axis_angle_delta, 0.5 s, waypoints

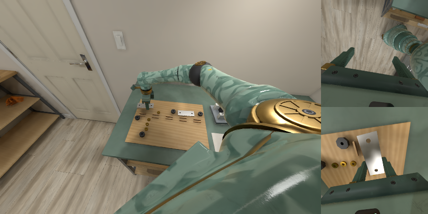R 545 -277 924, 1 1 -100, 77 -63 0, 43. L 345 290 1196, 0 0 -100, -70 -72 0, 110. Base. Head -37 49. Camera 101 -47 1465, 53 -40 -75, -60 -80 0

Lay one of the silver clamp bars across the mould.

right position: 0.0 0.0 0.0; rotation: 0.17 -0.97 0.17 0.2; gripper: 3.3
left position: 0.0 0.0 0.0; rotation: 0.52 -0.76 -0.39 0.3
base: -3.7 -3.5 -0.1
head: 0.1 0.0
